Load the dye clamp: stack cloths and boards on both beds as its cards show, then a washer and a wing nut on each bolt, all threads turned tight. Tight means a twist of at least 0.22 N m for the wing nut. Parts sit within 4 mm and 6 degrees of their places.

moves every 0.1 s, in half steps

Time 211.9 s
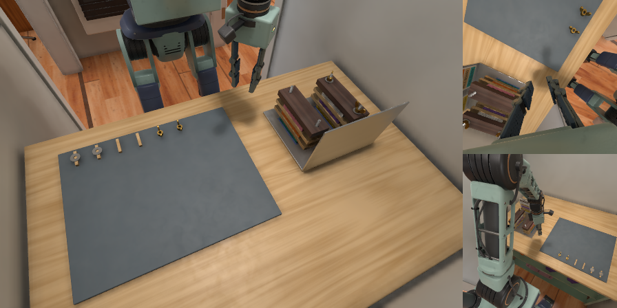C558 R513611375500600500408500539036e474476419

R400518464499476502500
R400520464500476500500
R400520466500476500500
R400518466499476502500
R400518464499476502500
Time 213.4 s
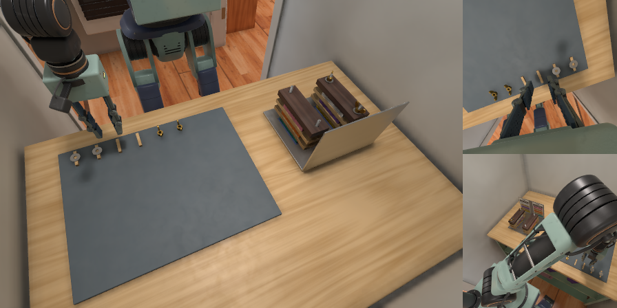C558 R426627345500600500405500468036e430488401

R420528473499482502500e446536484
R451528483499488502500
R475522492499494502500
R493510496
hold
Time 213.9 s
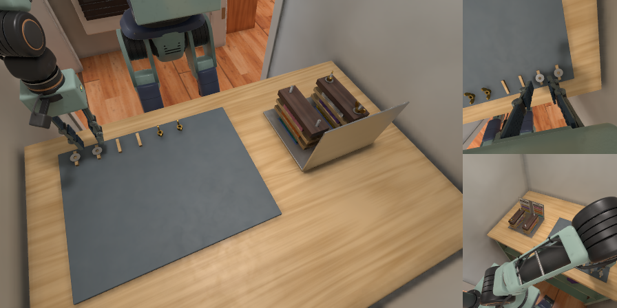C558 R417633342499600500408499461036e421495397

hold
R500500500
R500508500
R500518500
R500530500
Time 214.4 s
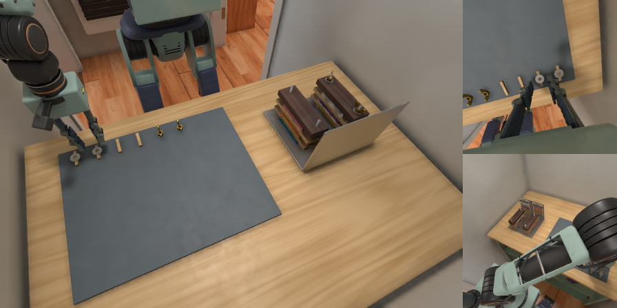C558 R417635342499600500408499461036e421496396

R501538498
R501536498
R500528500
R500516500
hold
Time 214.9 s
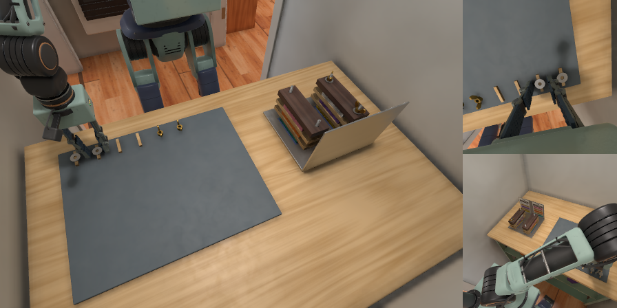C558 R417642342499600500408499461036e420501392

hold
R499500502500500500478
hold
R500500500
hold
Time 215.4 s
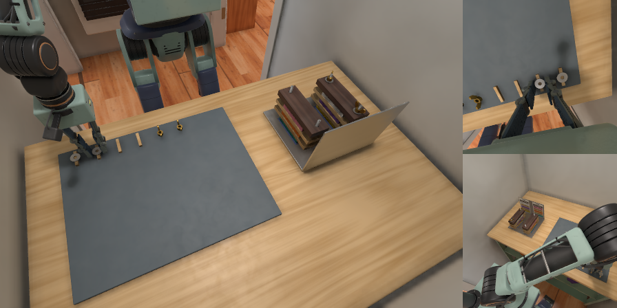C558 R417642342499600500408499461024e420501392

hold
hold
R500498500
R500492500
R502480501
R511460504
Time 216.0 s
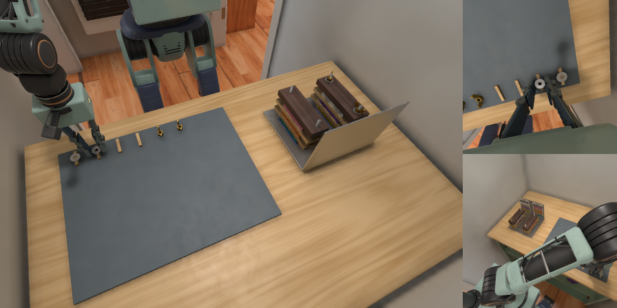C558 R417640342499600500408499461024e421500393

R525446508
R553448518
R580456525500498500500
R595470530
R599480531
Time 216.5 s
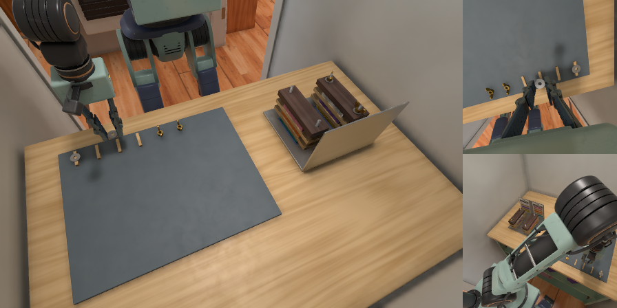C558 R433628347498600499408498461024e432488400

R601482532
R599482533
R599482533
R599482531e541484516
R601482532e539486515
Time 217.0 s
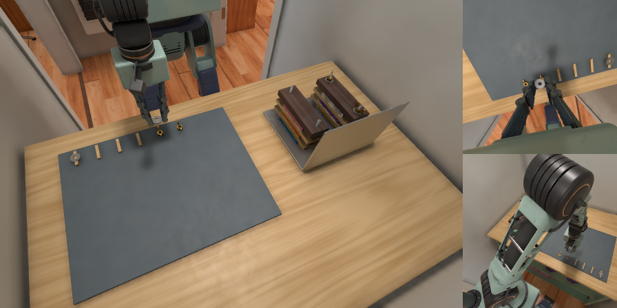C558 R461623356498600499408498461024e447482404

R599482531501498498500e544486515
R599484531
R599482531
R599482531
R599482531
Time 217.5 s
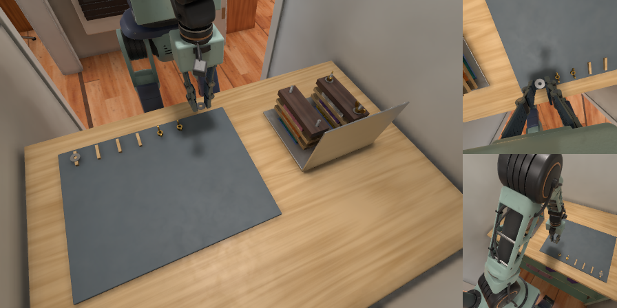C558 R488618364499600499408498460024e460479409

R601482532
R601482532
R599482531
R599482531501498498500
R599484531
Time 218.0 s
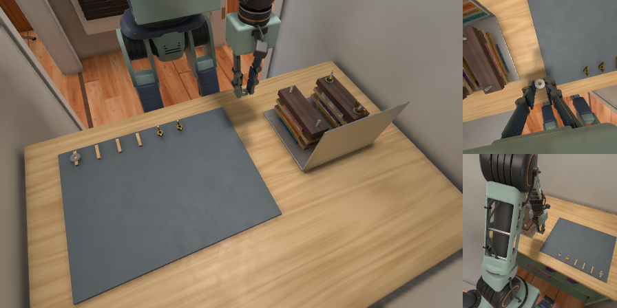C558 R513614372499600499408499460024e472479412

R599484531
R599484531e540514501
R595484532e539516498
R582492526
R565504520
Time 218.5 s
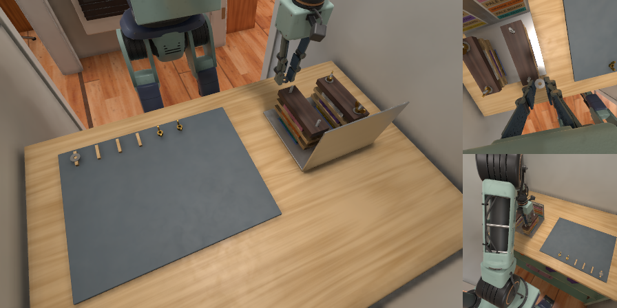C558 R540609380499600499409499459024e484483413

R540520513
R517528506
R504520501
hold
R500500500
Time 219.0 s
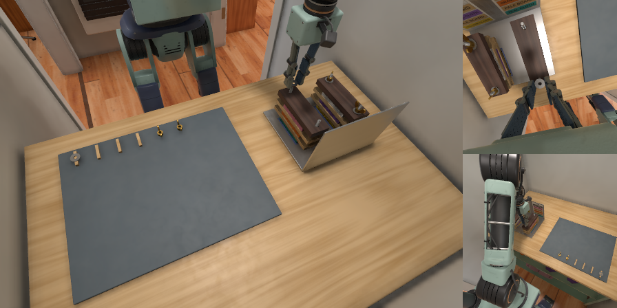C558 R548614383500600499409499459024e489486411

hold
hold
R500504500
R500506500
R500508500
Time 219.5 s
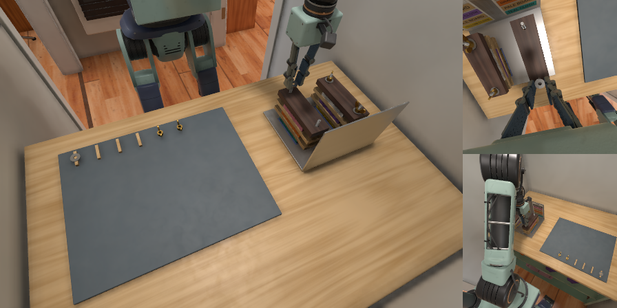C558 R548615382500600499409499459024e489486411

R499510502
R500512500
R500512500
R500508500
hold
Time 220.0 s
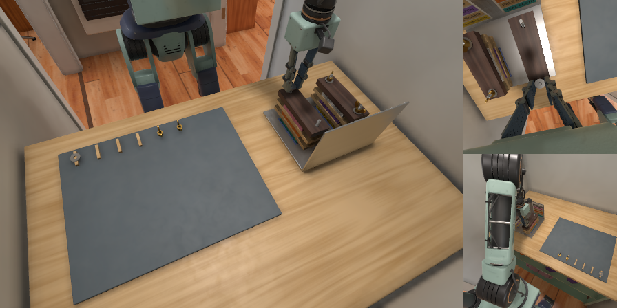C558 R548617383500600499409499459024e490488410

hold
R500508500
R500516500
R500518500
R500514500
R500508500
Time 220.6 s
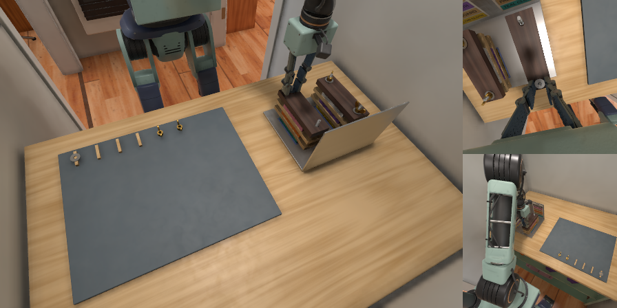C558 R548621383500600499409499459024e492489409

R500502500500498500510
R500500500500498500504
R500500500500500500500
R504502501
R506504502
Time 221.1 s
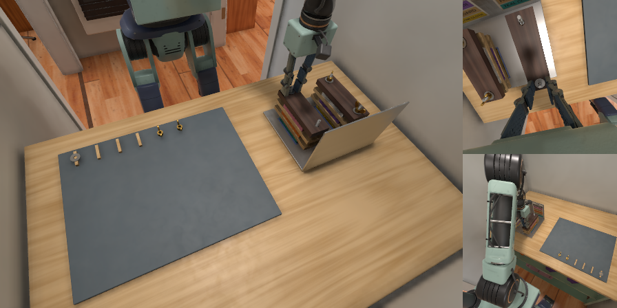C558 R548621383500600499409499459028e492490409

R498504499
R491502495
R495502496
R500502500500500500507
R504502501
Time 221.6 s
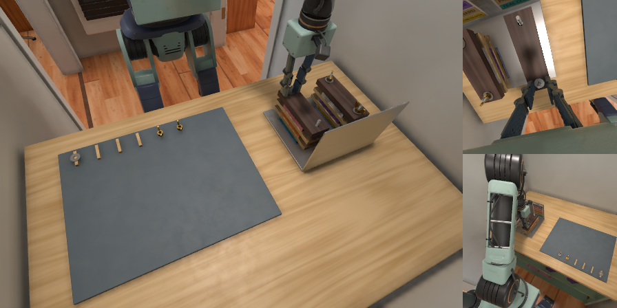C558 R548621382500600499409499459029e492489409

hold
hold
hold
hold
R498482499
R494462498500496500500
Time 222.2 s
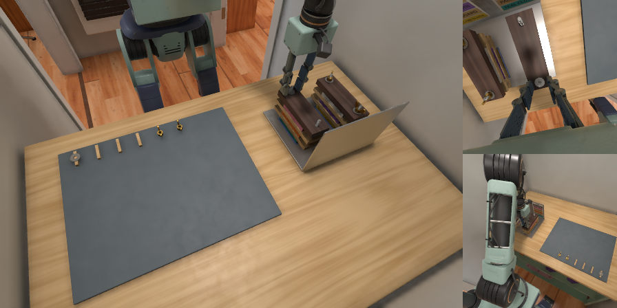C558 R548618382500600499409499458035e491489409

R479450495500488500500
R458452492500478500515
R447468488500470500500
R439490486499466502500
R438506483501464503500
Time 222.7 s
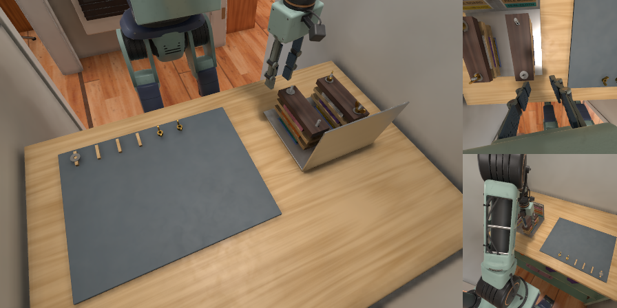C558 R535610380499600499423499437050e480482412

R437512485502464501500
R437516485500464500500
R436518485500464500500
R437518485500464500500
R437520485500464500500
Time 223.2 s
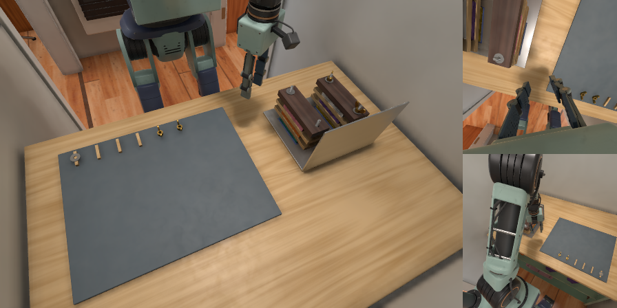C558 R517615376500600499449499414050e470480409

R436520485499464502500
R437518485499464502500e461504485
R437518485500464500500
R437520485500464500500
R437520485499464502500
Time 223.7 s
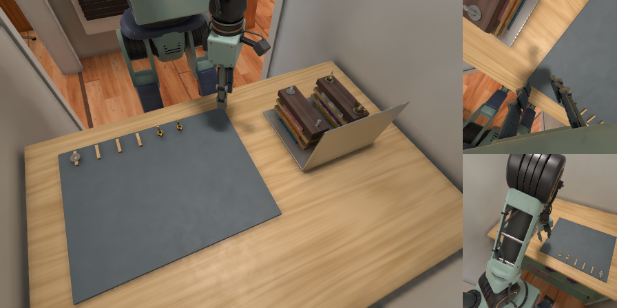C558 R500621372500600499481499402050e459481406

R437520485499464502500
R436518485500464500500
R435518486500464500500
R437518485499466502500
R437520485499464502500
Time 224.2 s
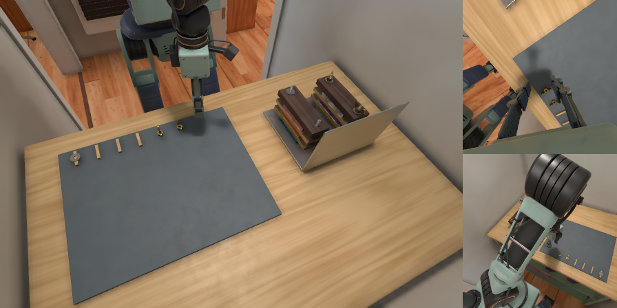C558 R482626368499600499516499401050e448483402

R437522485500464500500
R439524486500466500500
R451526488499472502500
R468526494499482502500
R484516497500490500500
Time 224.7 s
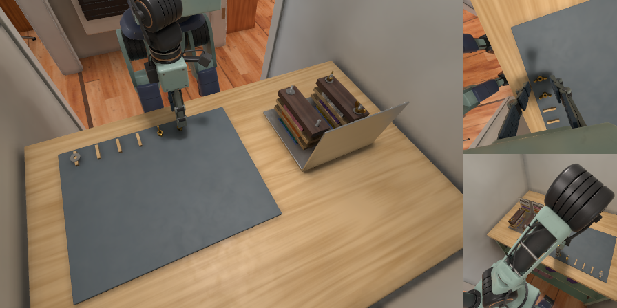C558 R469633365500600500540500408050e438488398

R494506498
hold
hold
R500510500499502502500
R500524500
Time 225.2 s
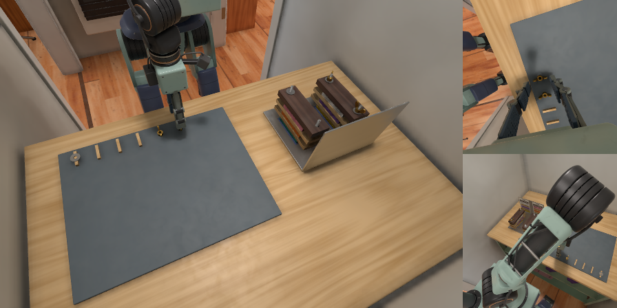C558 R469634365499600500541500409050e438489397

R502536501
R500538500
R500530500
R500522500
R500510500
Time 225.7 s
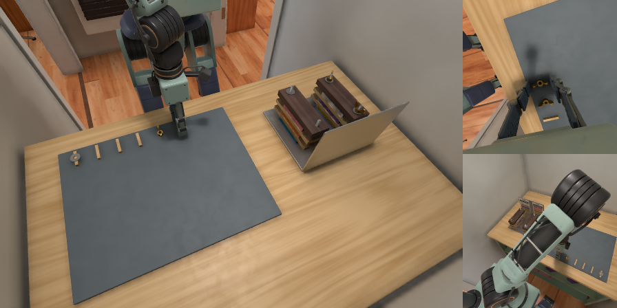C558 R469643365499600500540500409050e442494391

hold
R500500500
R500500500500500500476
hold
hold
hold
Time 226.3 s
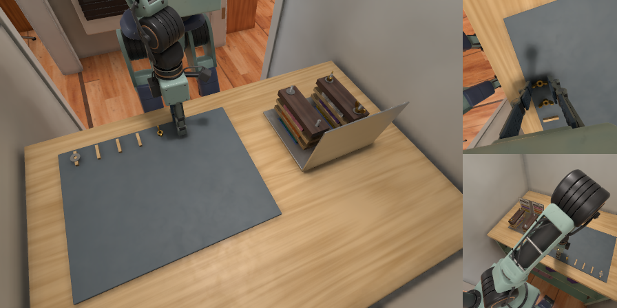C558 R469643365499600500540500409039e442494391

hold
hold
R500498500
R500482500
R502460501
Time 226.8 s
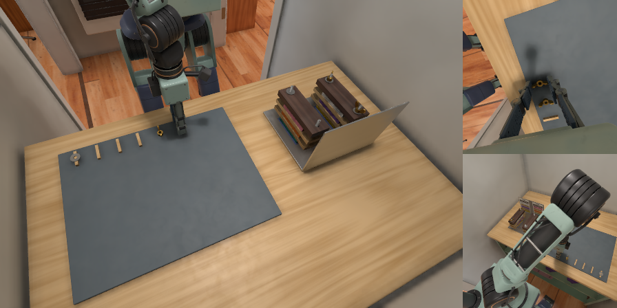C558 R469642365499600500540500409038e442493392

R512436502500498500500
R527422507500496500500
R552428513500492500500
R576444519502488501500
R592458521502486501500e528488510
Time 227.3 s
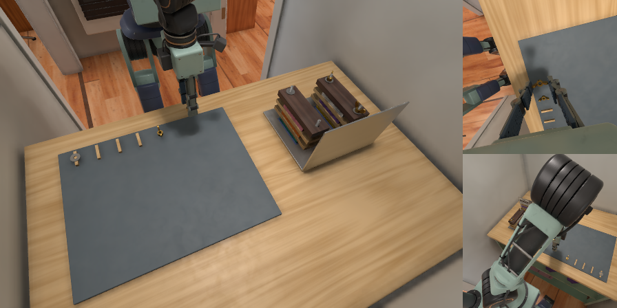C558 R477625367499600499544499410038e443483403

R596466522501486498500
R596470522501484498500
R598470523501484498500
R600472523501486498500
R598472523500486500500
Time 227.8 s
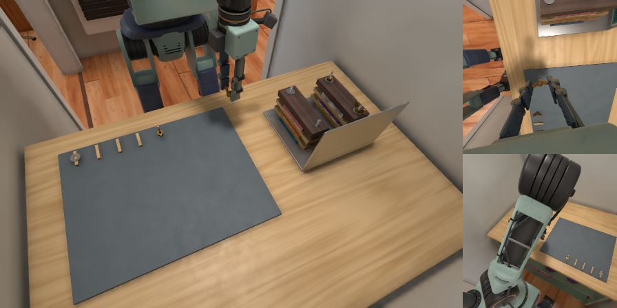C558 R507615373499600499558500418038e453482403

R598470523500486500500
R596470522501484498500
R596470522501484498500
R596472522501486498500
R590476522500488500500
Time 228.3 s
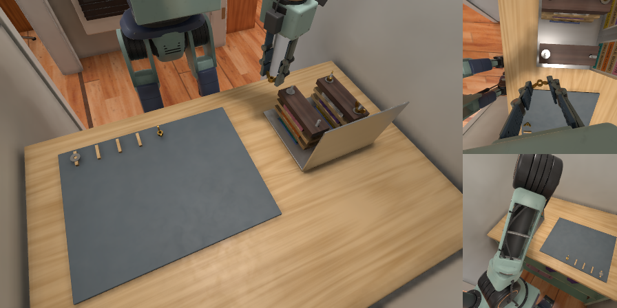C558 R534606379499600499569500428038e467485401

R576486519500488500500e541520486
R557504513499490497500e533524484
R537526508
R518536504501498498500
R506536500
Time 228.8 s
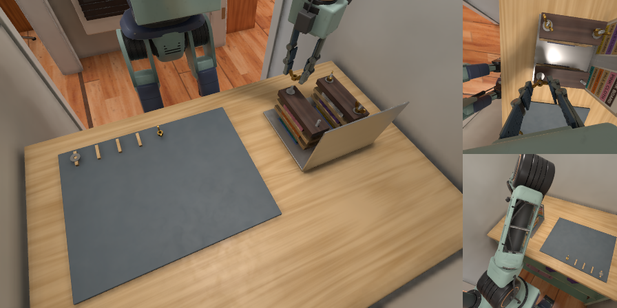C558 R548609383499600499574500433038e476492397

R501524498
R500508500
hold
hold
R500502500
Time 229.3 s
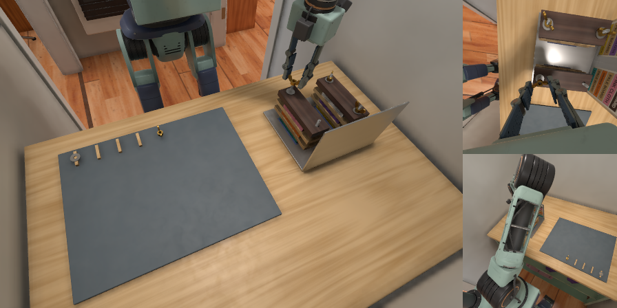C558 R548612383500600499574500433038e477493396

R500504500
R500508500
R500510500
R500512500
R500512500
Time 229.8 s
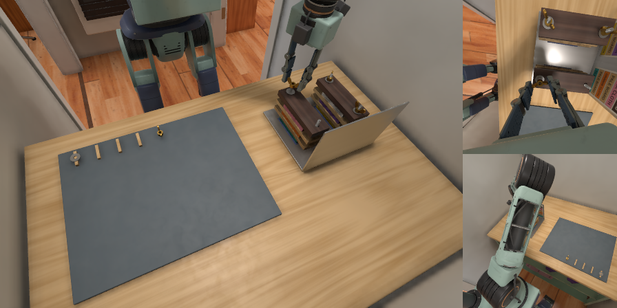C558 R548615383500600499574500433038e478494395

R500508500
hold
hold
R500508500
R500516500
R500516500
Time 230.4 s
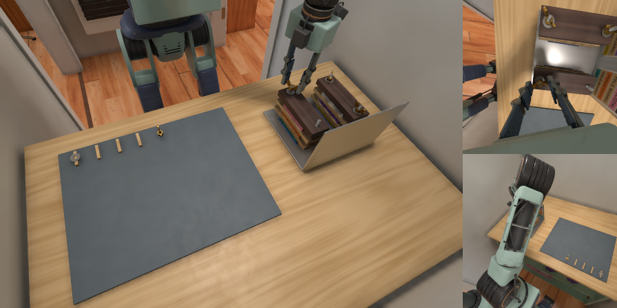C558 R548617383500600499574500433038e479495395

R500512500500506500500
R500506500500544500500
R500504500500584500500
R500504500500602500500
R498504499500606500500
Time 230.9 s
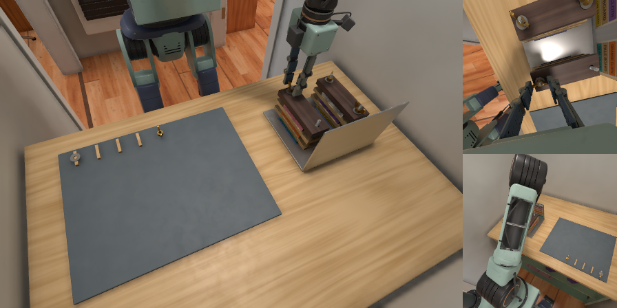C558 R548618383500600499531499405038e483493399

R498504499500608500500e521486526
R498504499499606502500
R498504499500606500500
R498504499500600500500
R498498499500564500500
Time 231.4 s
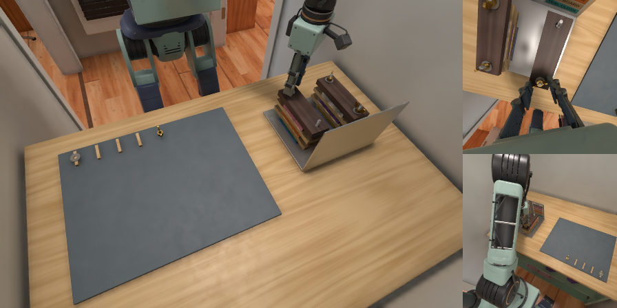C558 R548618383500600499438499421038e488489407

R497494501
hold
hold
R499496502502502501510
R500498500
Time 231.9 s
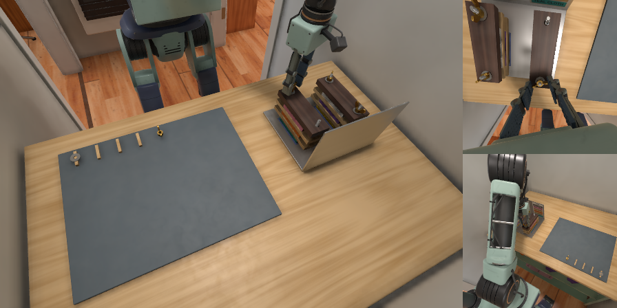C558 R548618383500600499431499428040e489489408

R509498492500500500500
R517498482
R522498480
R518500483
R511500491
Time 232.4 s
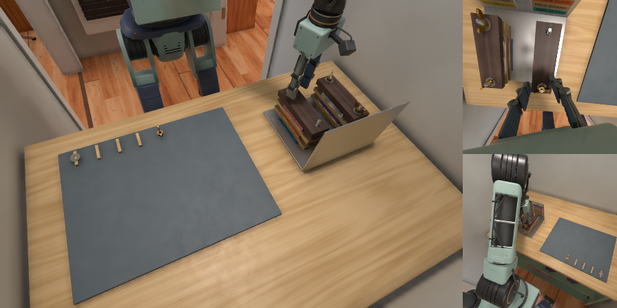C558 R551617379500600499431499428049e491491406

R503500497
hold
R500500500500500500460
R500500500500500500460
R500500500500500500460
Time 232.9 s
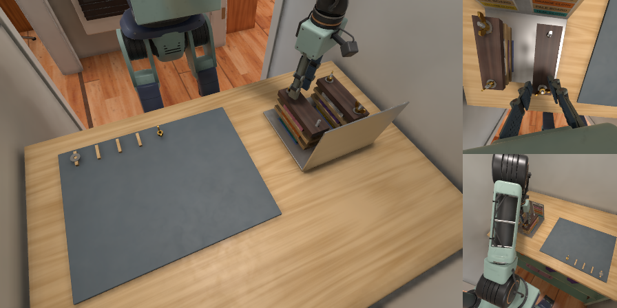C558 R552617378500600499431499428035e491492405

R500500500500500500465
hold
hold
R497500497
R481500487500496500500
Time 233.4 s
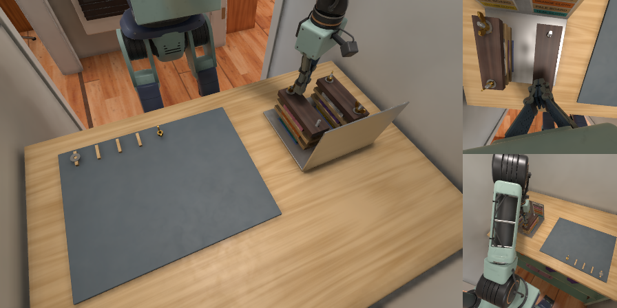C558 R552617378500600499431499428000e491492405

R462500481500492500500
R454500497500492500500
R458500524500492500500
R466500544499490502500
R483500551499490502500
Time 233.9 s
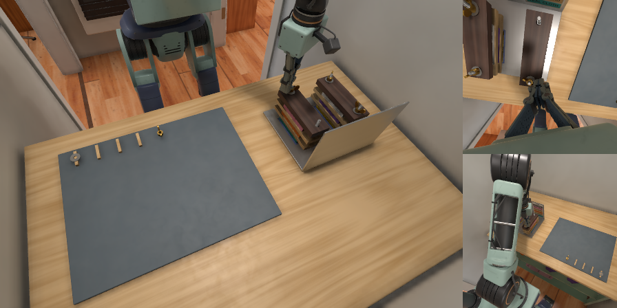C558 R542617381500600499437499423000e485487407

R509500549500492500500
R530502544502492501500e515504505
R545500524502490501500e522516492
R551500498500490500500
R550500477500492500500
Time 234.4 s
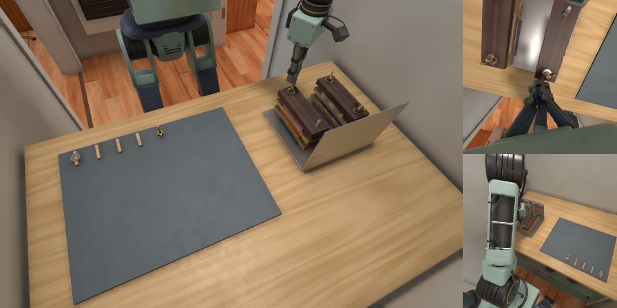C558 R549618389499600499444499417000e489488409

R544500464500492500500
R516502453500490500500
R485502451500490500500
R466500457499492497500
R454500468498492499500
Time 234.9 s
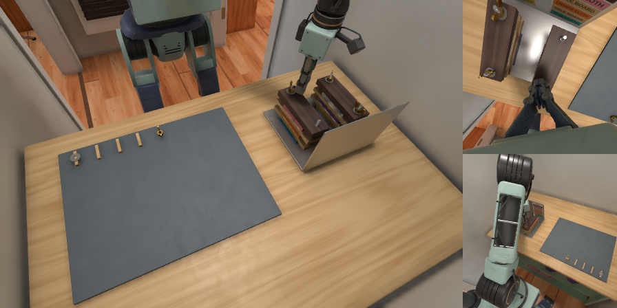C558 R552618378499600499451499413000e489492403

R449500495500492500500
R451500519500492500500
R464500538499490502500
R485500550499490502500
R507502553500490500500
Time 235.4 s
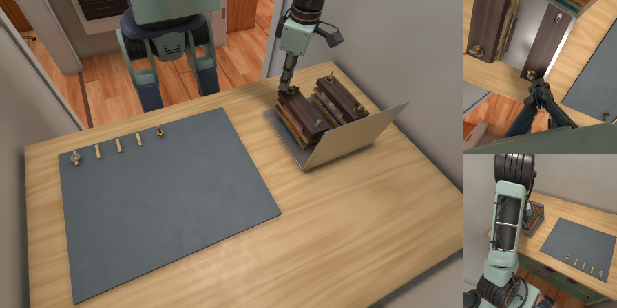C558 R542618381500600499458499409000e484487406

R524502548502492501500
R542500527502492501500
R551500500500490500500
R549500479500490500500
R543500466500492500500
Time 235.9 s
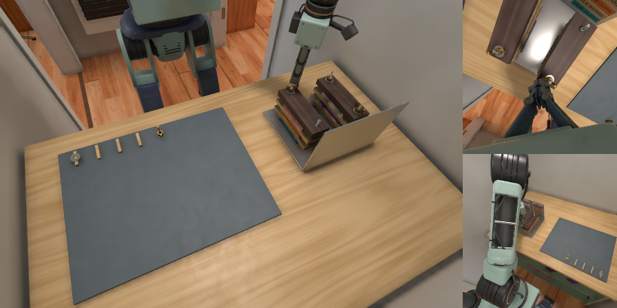C558 R552618387499600499466499406000e490490406

R520502454500492500500
R494500449501490498500e484516471
R470500456499490497500e470502477
R455500470498492499500
R448500493500492500500
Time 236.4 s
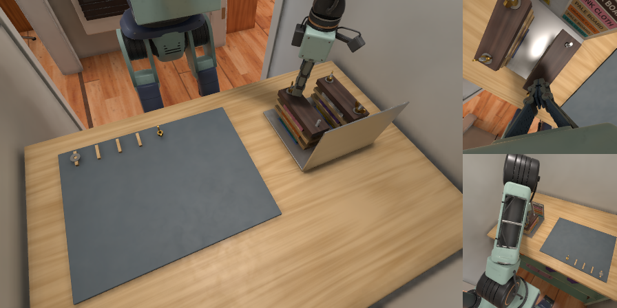C558 R549618377500600499474499403000e486493400

R446500511500492500500
R461500533499490502500
R486500548499490502500
R507502555500492500500
R521500551502492501500
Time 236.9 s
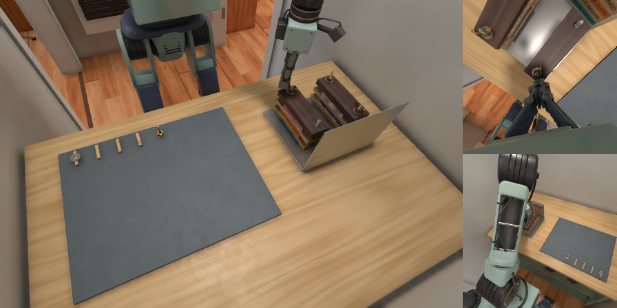C558 R542618385500600498482498402000e482487405

R540500531502490501500
R551502505500490500500
R550502483500492500500
R543500466500492500500
R522500453500490500500
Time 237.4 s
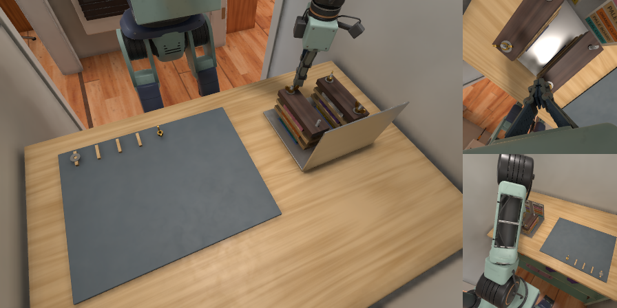C558 R554618386499600499491499400000e489493403

R501500448501490498500
R475500456501492498500
R456500475500492500500
R448500493498492499500
R445500507497492501500
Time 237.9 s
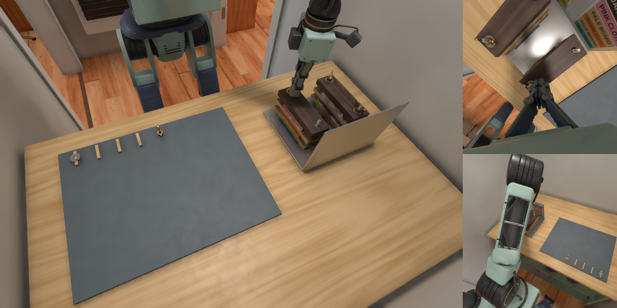C558 R547618377500600499499499400000e483493399

R461500529499490502500
R483500543500490500500
R495502532
hold
hold
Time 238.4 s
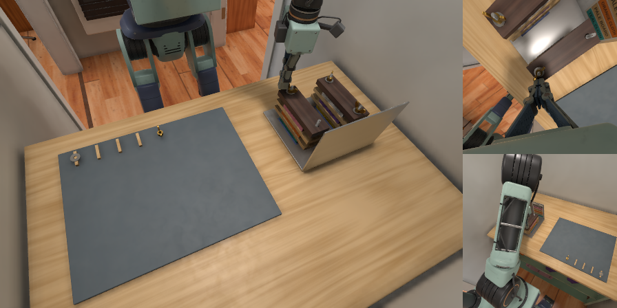C558 R541619383500600498505498400000e481489402

hold
hold
R501498515
R505498529
R518500527e509504503
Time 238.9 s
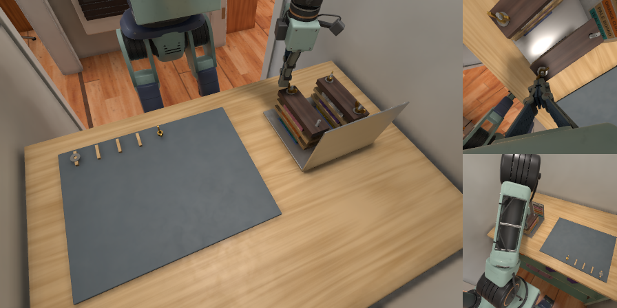C558 R542618386500600499505499400000e482488404

R528502516e515512494
R523502508e512508496
Re507502498
hold
R501500498
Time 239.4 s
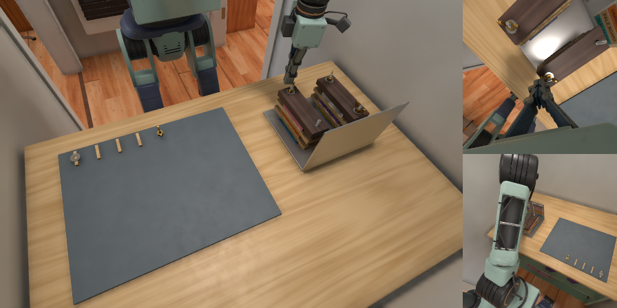C558 R546619389499600499505499400000e484489403

hold
hold
R494492498
R490482499
R489468501
R488462498500502500500
